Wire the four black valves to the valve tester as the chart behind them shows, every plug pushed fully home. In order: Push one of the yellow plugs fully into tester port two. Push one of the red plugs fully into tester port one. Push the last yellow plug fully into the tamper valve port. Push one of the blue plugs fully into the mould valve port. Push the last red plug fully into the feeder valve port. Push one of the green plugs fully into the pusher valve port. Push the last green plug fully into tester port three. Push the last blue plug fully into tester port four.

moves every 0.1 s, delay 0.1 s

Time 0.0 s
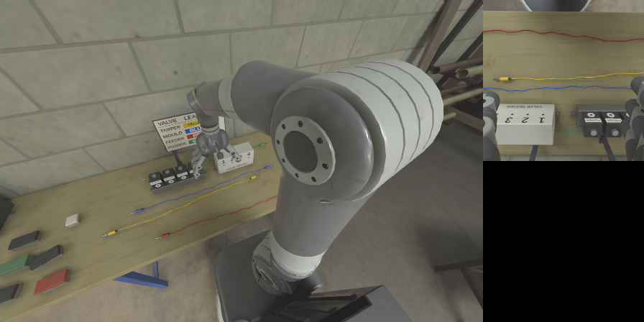C548 R476626359500600500406500465152t500408676i530590678m500590678r470590678e524522280

hold
Ri500503499r500503499
Ri500513494r500513494
Ri500520490r500520490
Ri500528483r500528483
Ri500521485r500521485
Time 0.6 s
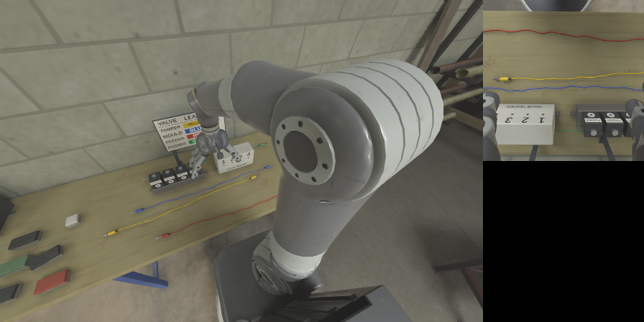C548 R476626359500600500406500465152t500408676i530611668m500590678r470611668e524522280

Ri500511491r500511491
Ri500505496r500505496
hold
Rt500501500i500507494m500499500r500507494
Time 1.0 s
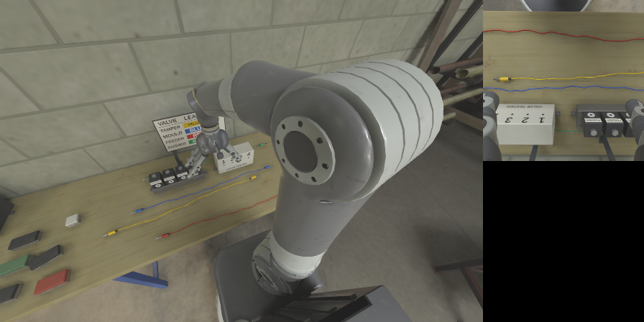C548 R476626359500600500406500465152t500407676i530620661m500590678r470620661e524522280

R501501500500501500500t500509500m500491500
R503503501500502499500t500512500m500488500
R504505501500503499500t500511499m500489499
R504505501500503499500t500509499m500490499
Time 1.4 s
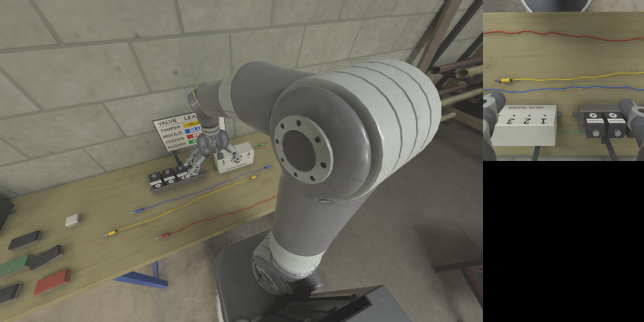C548 R477628359501600500405501468136t500419676i530624657m500578678r470624657e524522281

R506507502501505499500t500507500m500489500
R508510503501507498500t500507500m500488500
R510512503501508498500t500507500m500488500
R510512503501509498500t500507500m500488500
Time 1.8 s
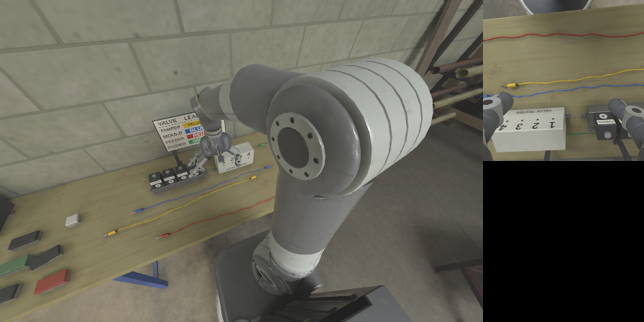C548 R480632360504600501403504477114t500427676i530625657m500564678r470625657e523522282

R510512503500509497500t500508500m500488500
R510513503500509497500t500508499m500488500
R510513503501509497500t500509500m500488498
R511512503501509497500t500509500m500488492
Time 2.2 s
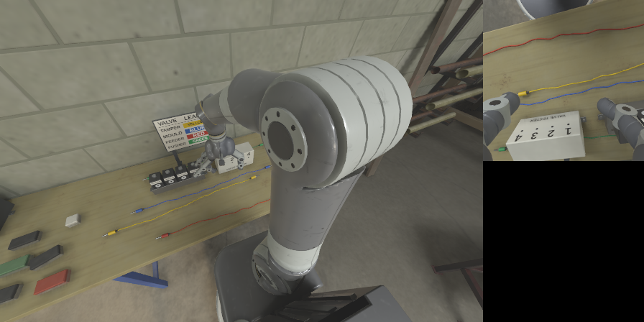C548 R485637361508600501401508491091t500436676i530625657m500549678r470625657e521522284

R510512503500508498500t500510500m500488487
R509513504500508498500t500510500m500488485
R509513504500509497500t500510500m500489490
R510512503500509497500t500509498m500491495
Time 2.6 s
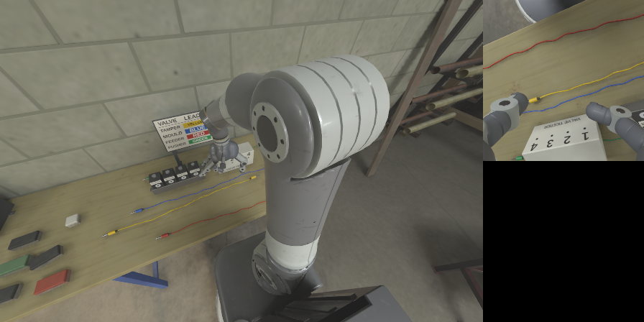C548 R489643363512599499401512505064t500446676i530625657m500533662r470625657e518523288

R510512503500509497500t500512490m500498498
R510511503500509497500t500512486m500497499
R509511503500509498500t500511485
R509512503500509498500t500511489m500498500
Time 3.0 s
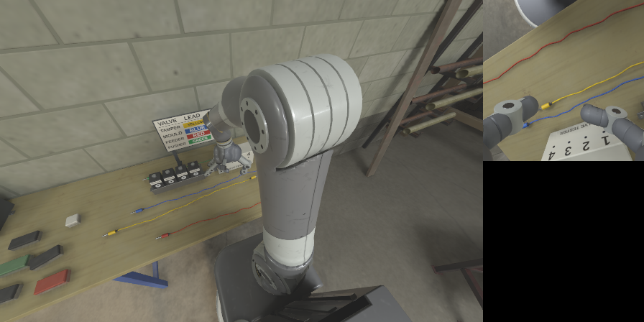C548 R493648364515599497403516519044t500461663i530625657m500529660r470625657e515524292

R510512503499509497500t500508494
R509511503499509497500t500502502m500497499
R508511503499509498500t500501503i500497502m500488495r500497502
R509511503499509498500t500499500i500500499m500500501r500500499
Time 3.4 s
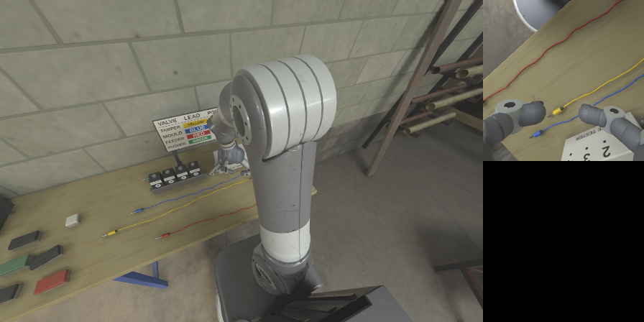C548 R497653366519598493407520532033t500467659i530624658m500524658r470624658e512526297

R510511503500509497500t500506497i500501499m500499500r500501499
R509511504500508497500t500503498m500506502
R508511503499508498500m500504501
R509511503499509498500
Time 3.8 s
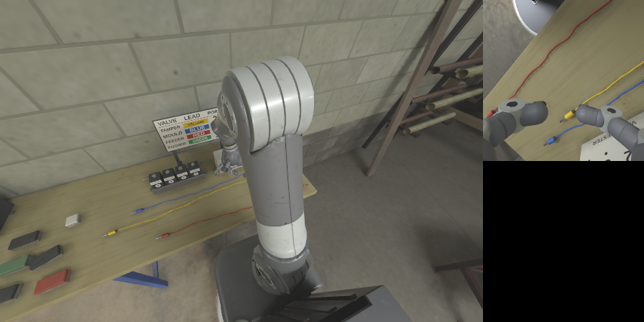C548 R501658367521597489413524544032t500471658i530625657m500526659r470625657e508528302

R510512503499509498500
R509512503499509498500
R509512503498509498500
R510511504498509498500
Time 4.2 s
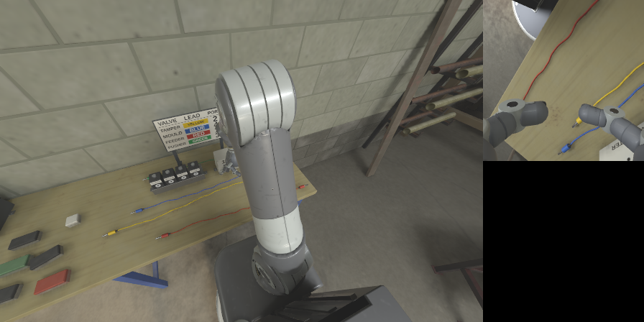C548 R506664368523596484421528555033t500471658i530625657m500527660r470625657e505531308

R510511504499509498500
R510512503499509498500
R510512503498509498500
R510512504498509498500
